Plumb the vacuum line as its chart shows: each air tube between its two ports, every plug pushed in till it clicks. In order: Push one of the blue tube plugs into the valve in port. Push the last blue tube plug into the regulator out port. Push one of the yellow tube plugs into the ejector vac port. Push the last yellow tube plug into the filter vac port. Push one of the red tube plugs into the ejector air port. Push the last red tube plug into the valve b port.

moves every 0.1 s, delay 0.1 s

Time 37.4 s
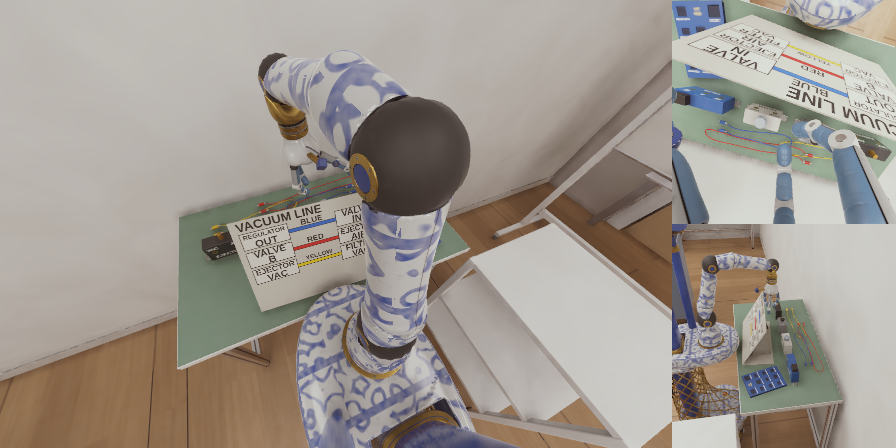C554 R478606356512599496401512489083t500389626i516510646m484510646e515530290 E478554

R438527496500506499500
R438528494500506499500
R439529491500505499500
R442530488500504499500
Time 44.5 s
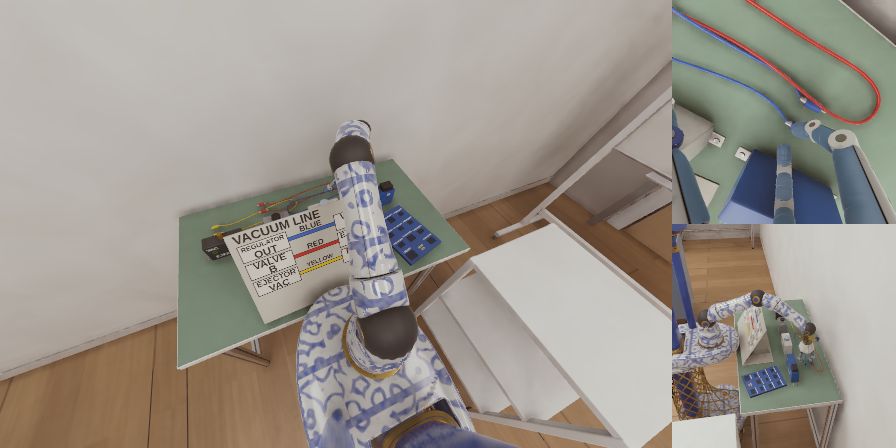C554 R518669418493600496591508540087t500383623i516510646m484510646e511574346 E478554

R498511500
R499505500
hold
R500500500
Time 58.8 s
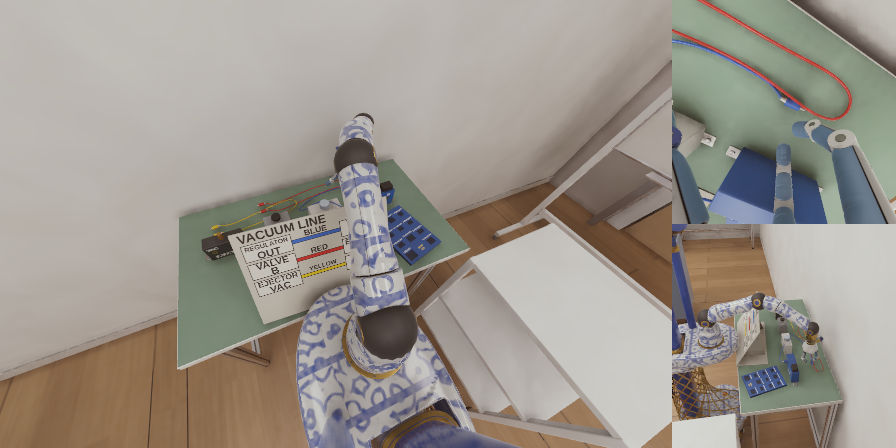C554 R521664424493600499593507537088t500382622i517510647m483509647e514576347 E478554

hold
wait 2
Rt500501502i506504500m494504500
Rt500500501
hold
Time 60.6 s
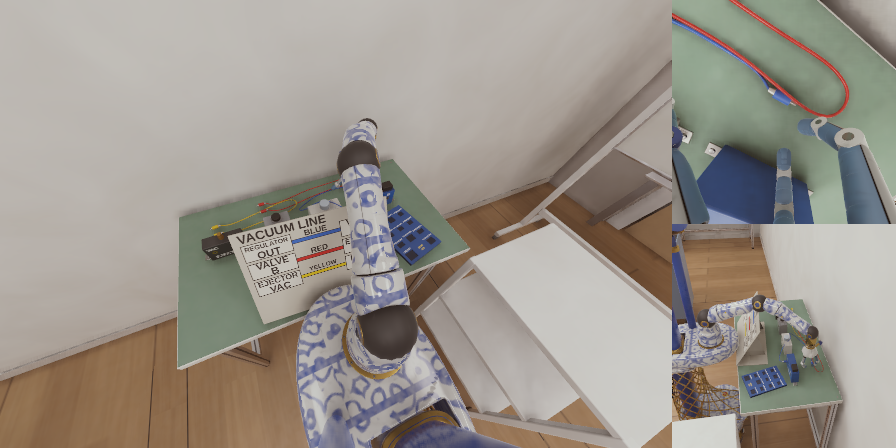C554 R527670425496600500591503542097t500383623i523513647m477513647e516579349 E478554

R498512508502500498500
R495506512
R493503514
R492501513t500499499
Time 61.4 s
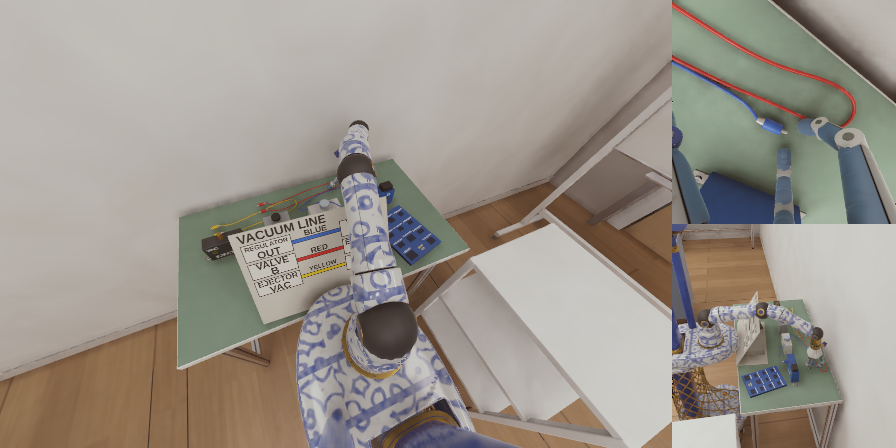C554 R521674432498600501590502543097t500382622i522514647m477513647e515590352 E478554

R485500493499500503500
R484500492499500503500
R487500493499500502500t500499500
R489500494499500502500
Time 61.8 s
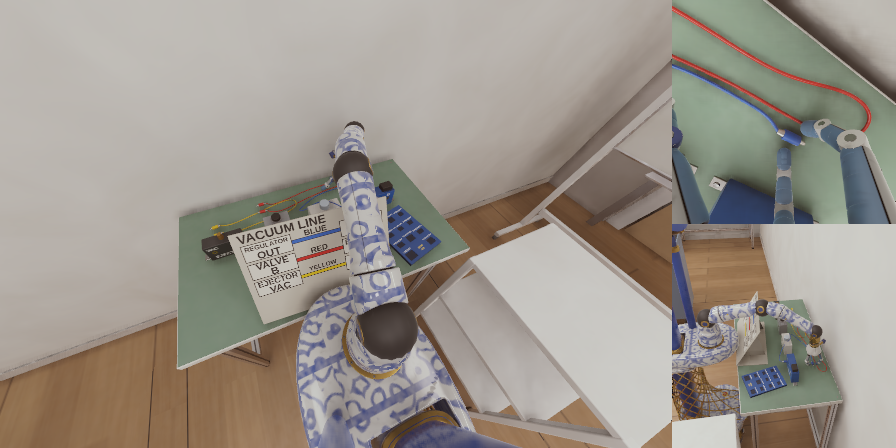C554 R515674429494600500590506542098t500383623i523518647m477513647e513588351 E478554

R493501496
R497501498499499501500t500501501
Rt500501501
hold
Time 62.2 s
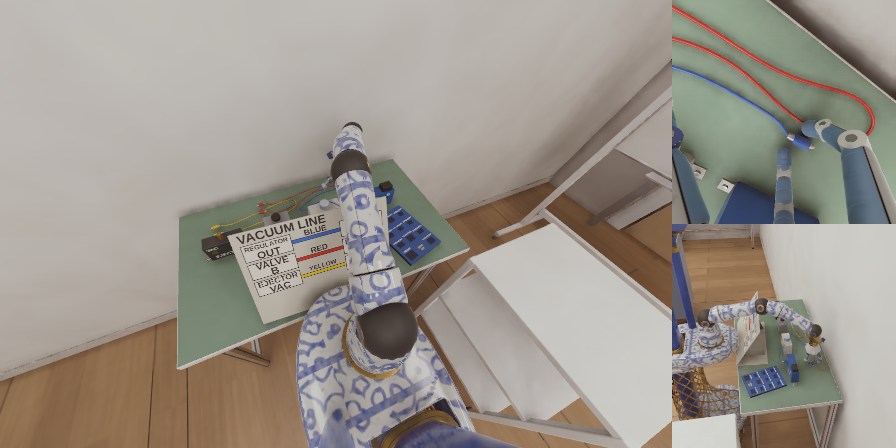C554 R512674428493600499590507543099t500383623i523519647m477513647e512586351 E478554

Rt500500499
Rt500499499
R499500499
R499496499t500497497
R499492500
R501489500500502500500
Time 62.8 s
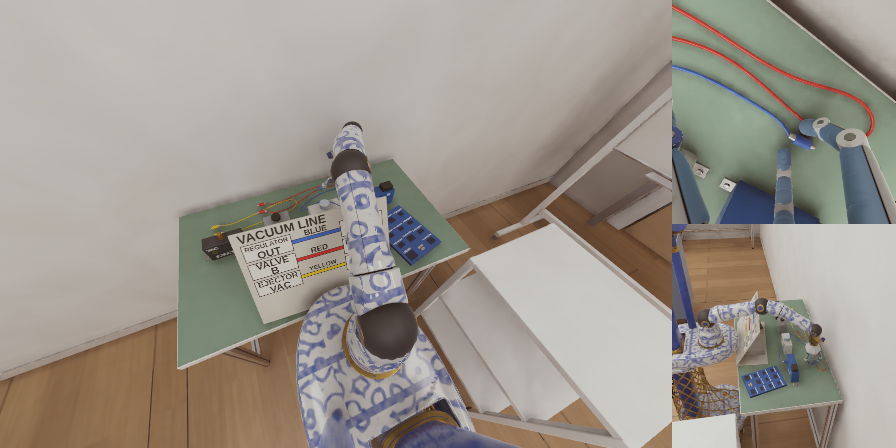C554 R512673428492600498590508543098t500383622i523515647m477513647e512586351 E478554

R501490500500504499500
R500494500
R500498500500501500500
hold
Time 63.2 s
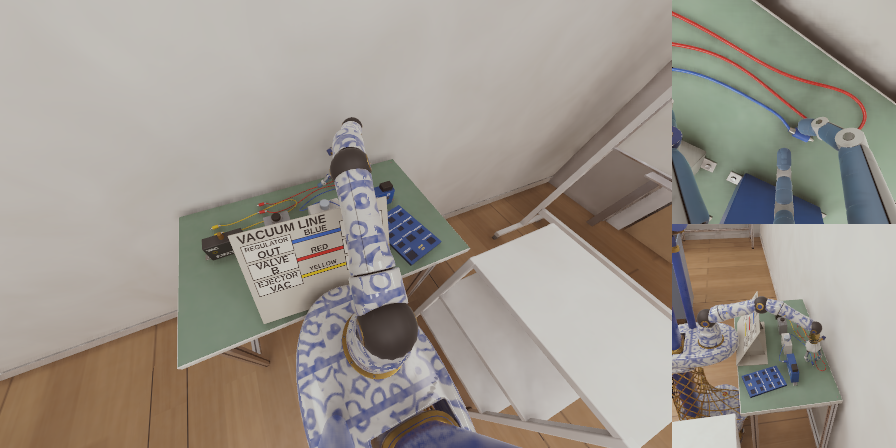C554 R512670428493600499591507540097t500383622i523514647m477513647e512584350 E478554

hold
Rt500506507i492495500m508495500
Rt500499500
Rt500499499
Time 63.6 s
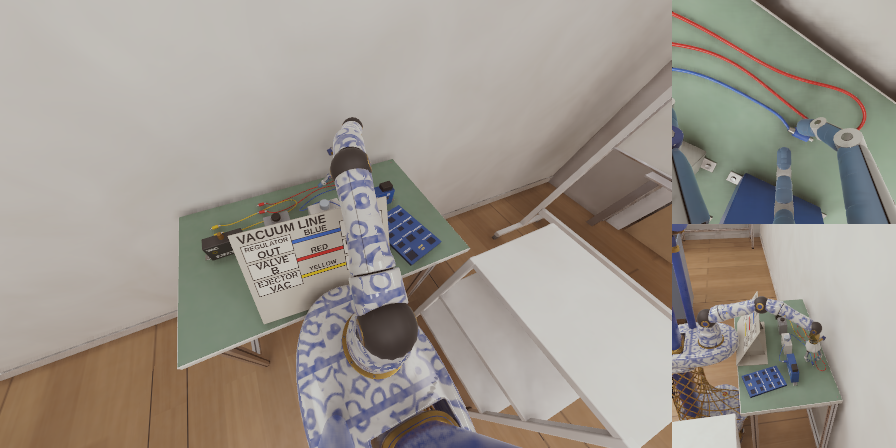C554 R512670428493600499592507540088t500386625i518511647m482510647e512584350 E478554

Rt500498498
hold
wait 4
R500505501
R501510501
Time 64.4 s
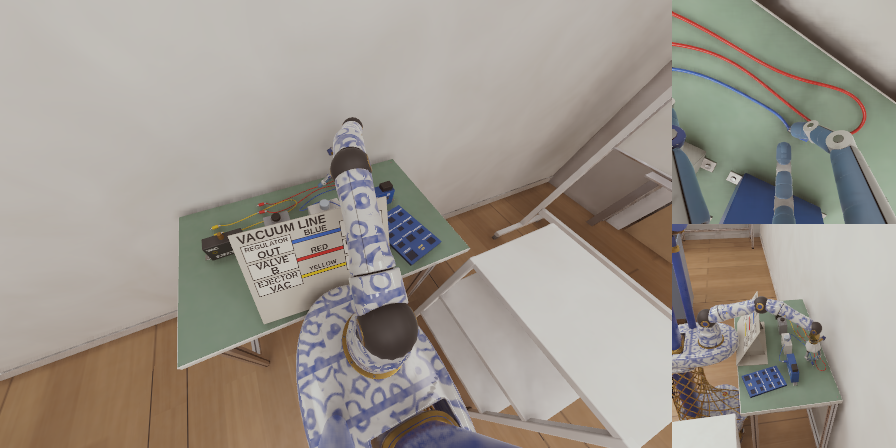C554 R512670428493600499592507540084t500384623i515509647m485508647e512584350 E478554

R501512501
R500508500
R499504500
hold
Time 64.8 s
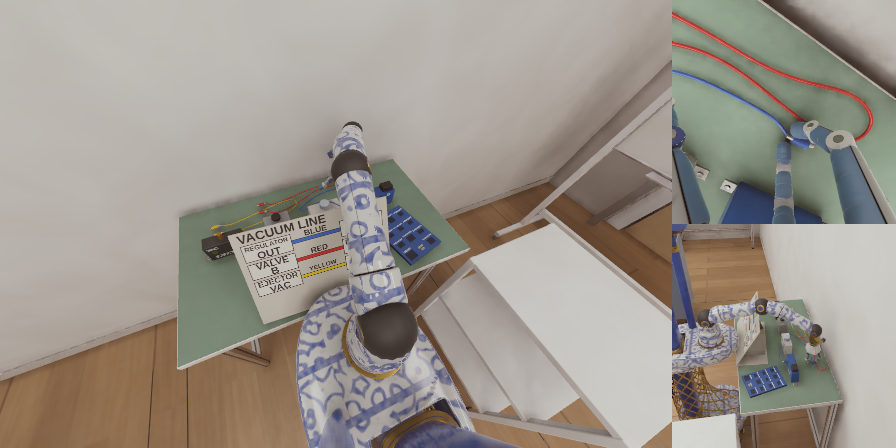C554 R512674428493600499592507539084t500384623i515509647m485508647e512586351 E478554

R500500500
hold
hold
Ri494496500m506496500
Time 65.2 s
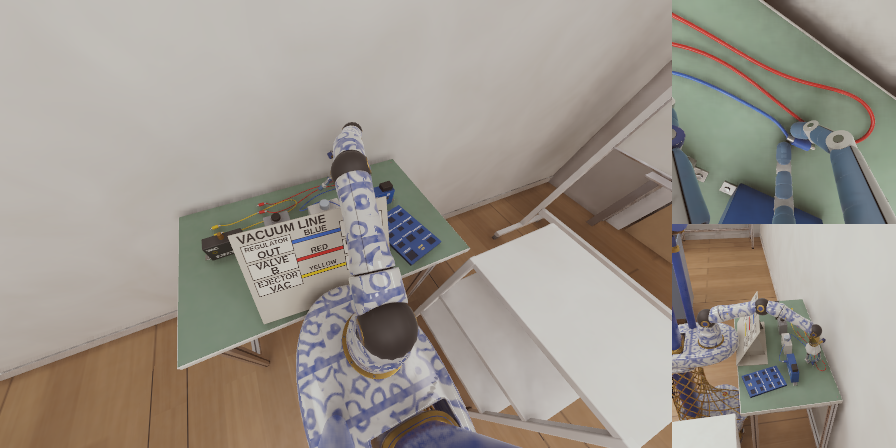C554 R512674428493600499592507540084t500384623i515509647m485508647e512587351 E478554

hold
hold
Rm503499499
Ri496498499m504499499
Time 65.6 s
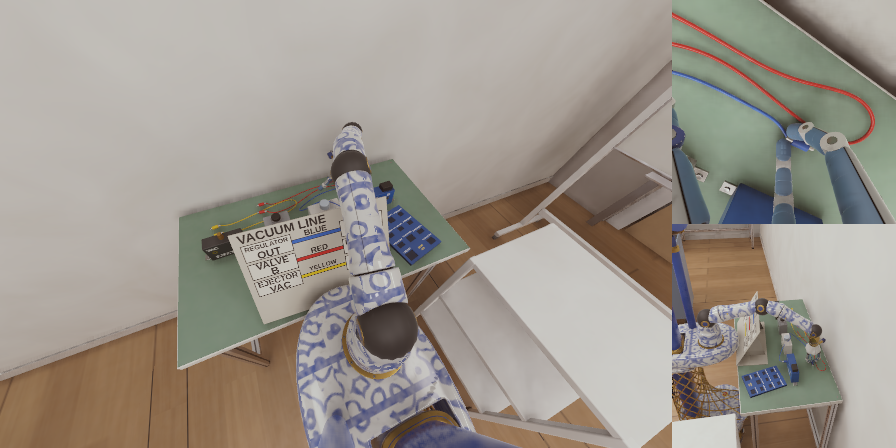C554 R512674428493600499592507540077t500384623i511506647m489505647e512587351 E478554

Ri494498498m506499498
Rt500499499i493497497m507499497
Ri492497496m508499496
Ri491498496m509499496
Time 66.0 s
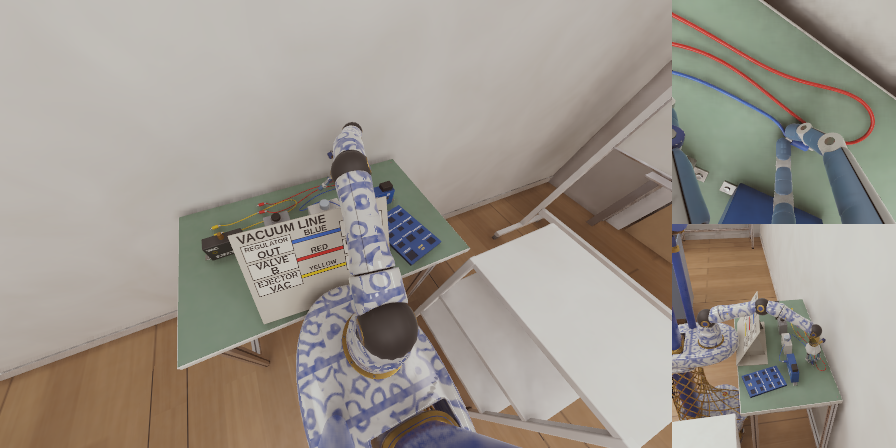C554 R512674428493600499592507540076t500384623i509505647m490505647e512587351 E478554

Rt500501500i491498495m510499495
hold
hold
R500493500t500536521i491496486m509496486
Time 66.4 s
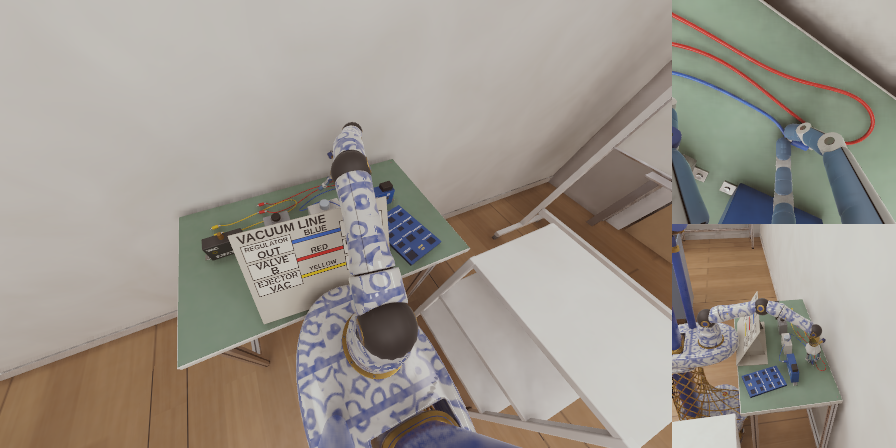C554 R512674428493600499592507540073t500387626i509504647m491504647e512587351 E478554

R500487500t500537519
R500489500t500537516
Rt500523504m509498492
Rt500517501
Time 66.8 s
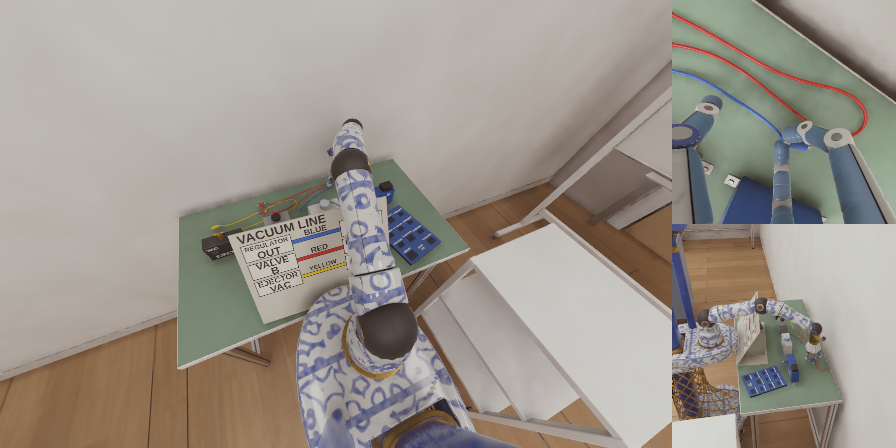C554 R512671428493600499592507540045t500426646i510501638m491501638e512585350 E478554

Rt500513500m508499495
Rt500509500
Rt500498500
hold
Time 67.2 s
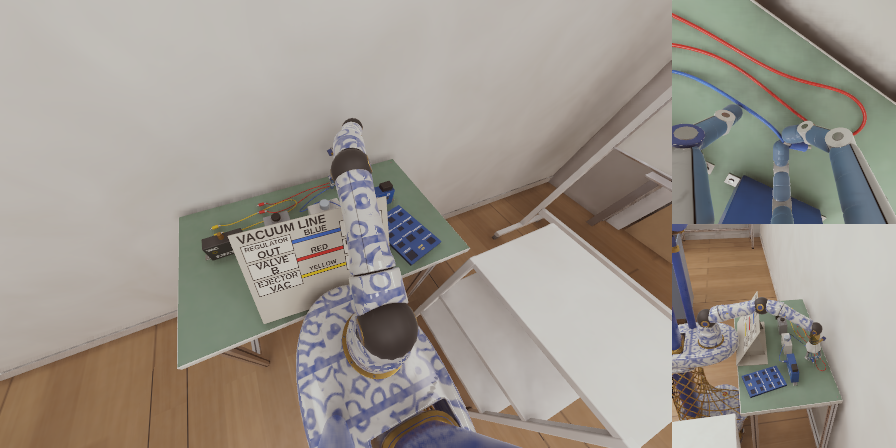C554 R512671428493600499592507540035t500441647i510501638m491501637e512585350 E478554

hold
hold
hold
hold
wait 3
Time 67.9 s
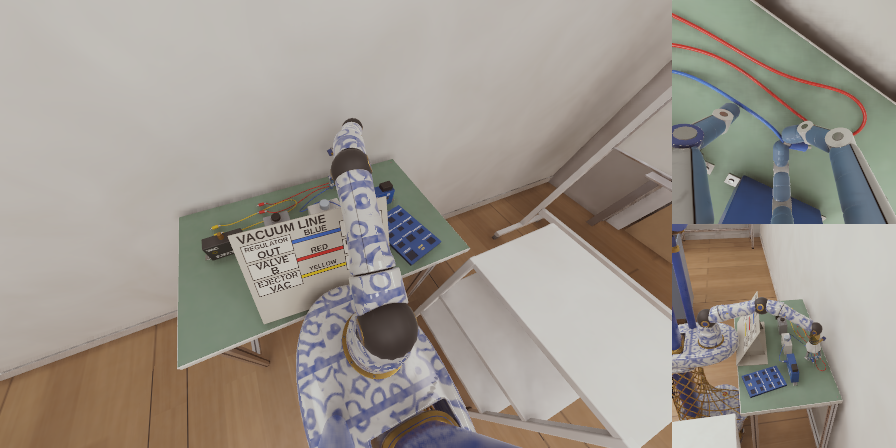C554 R512671428493600499592507540038t500437647i510501638m491501637e512585350 E478554

hold
R495489498500497500500
R488477496500493499500
R475469492500487499500
R463466489501482499500
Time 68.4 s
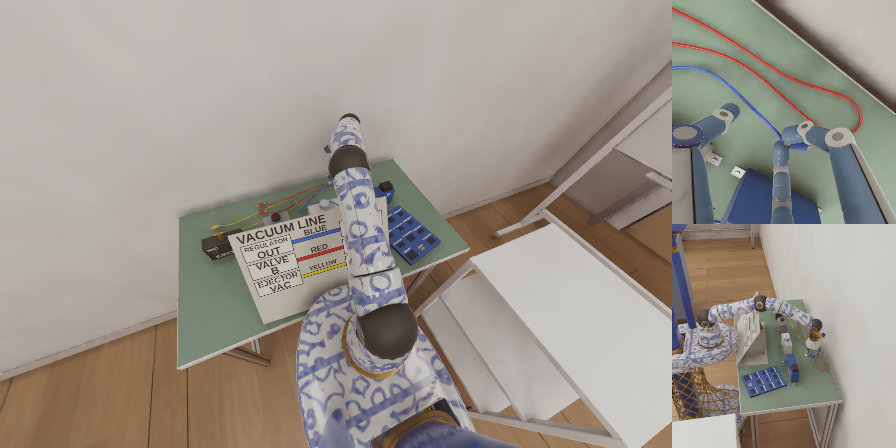C554 R509665427494600499589506546038t500437647i510501638m491501637e511582349 E478554

R455468485501478499500e476479484
R453471480500475499500e475481483
R453475474500472499500
R456479469500471499500
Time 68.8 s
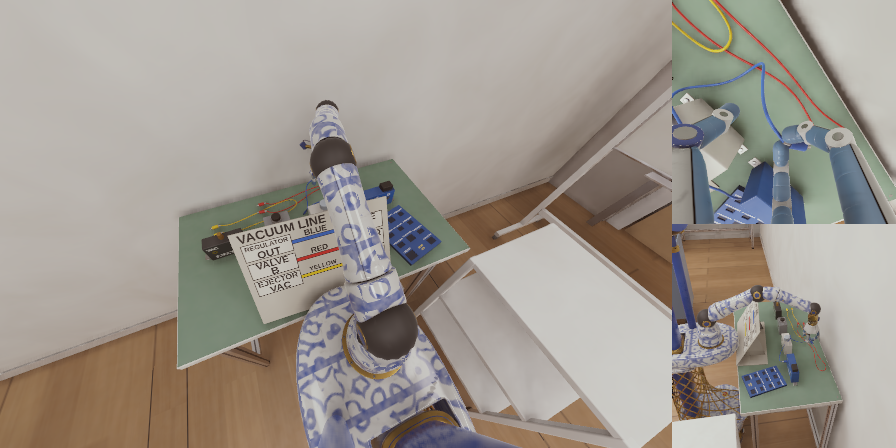C554 R490652420495600498568505573038t500437647i510501638m491501637e502573342 E478554

R461483461500470499500
R466486454500469499500
R472490448501470499500
R478494446501472499500
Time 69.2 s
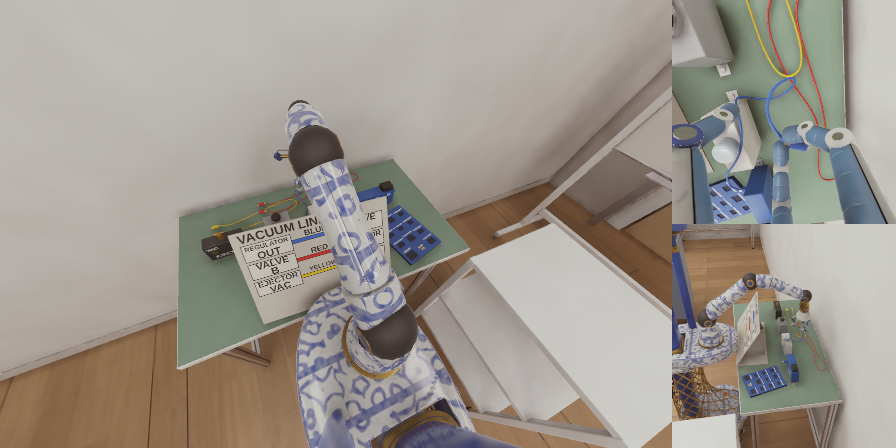C554 R474645403497600498530503595038t500437647i510501638m491501637e494559330 E478554

R483498444500474499500
R486500443500477499500
R489502442500480499500
R490505441501483500500
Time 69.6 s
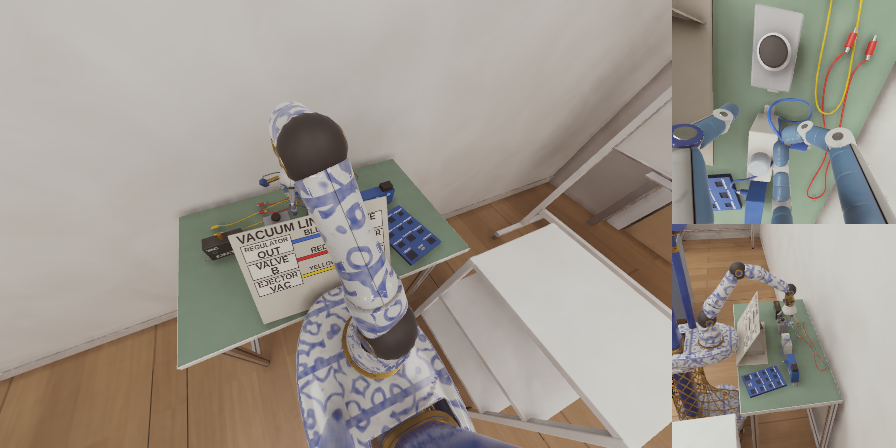C554 R467644376499600500490500600038t500437647i510501638m491501637e496542309 E478554

R491510442501486500500
R490516445501488500500
R485526454502490500500
R481534466504492500500
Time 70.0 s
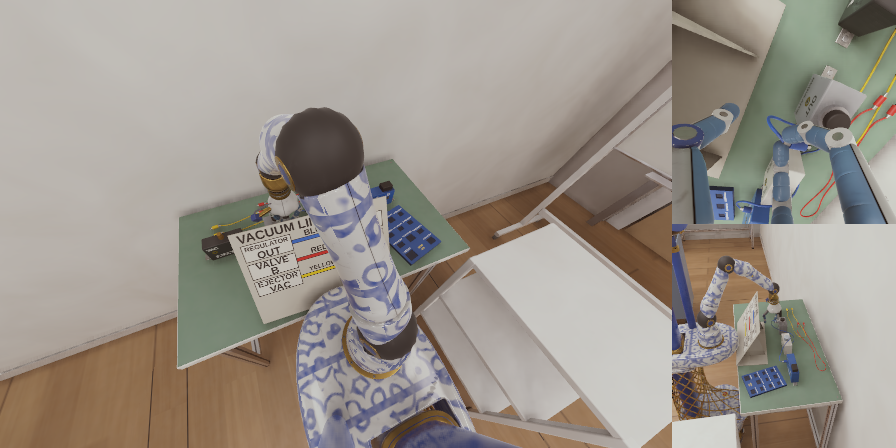C554 R462651354498600503472496596038t500437647i510501638m491501637e497536298 E478554

R480535481504493501500
R483530492504495502500
R488522499503497502500
R492513500502498501500
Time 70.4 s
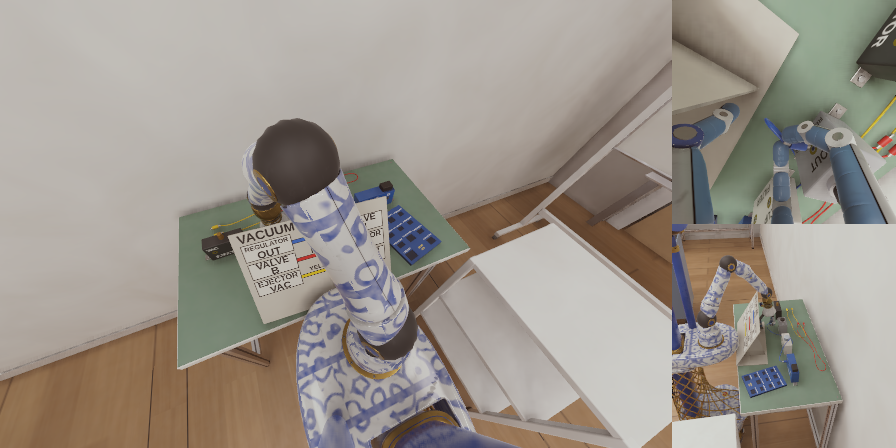C554 R455663348497600509465491593038t500437647i510501638m491501637e492539299 E478554

R496506500
hold
hold
hold
hold
